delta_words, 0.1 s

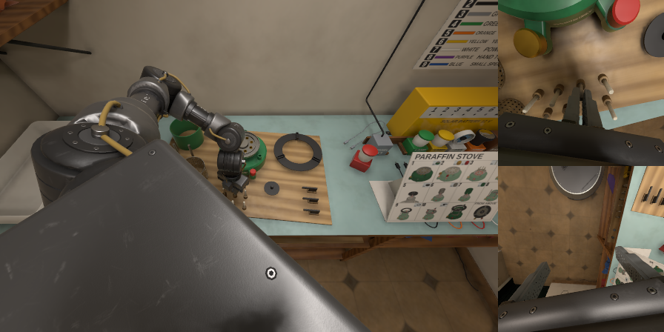R 423 336 -25, 0 100 0, -31 0 95, 110. L -59 714 369, 0 100 0, 84 0 -55, 6. Base. Head 43 56. Camera 780, 0 83 56, 100 0 0

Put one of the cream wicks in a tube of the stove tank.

R right 0 L left 1 up 2 tipaway 0 close 6 B500500500
